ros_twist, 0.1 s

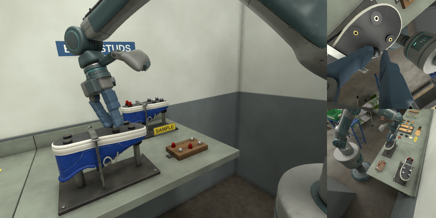R 539 222 200, -30 -12 -95, -86 -40 32, 21. Camera 88 420 353, 74 -63 -25, -66 -75 -7

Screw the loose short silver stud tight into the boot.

twist: {linear: {x: 0.004, y: -0.017, z: -0.012}, angular: {x: -0.01, y: 0.01, z: 2.29}}
gripper: {position: 0.021}
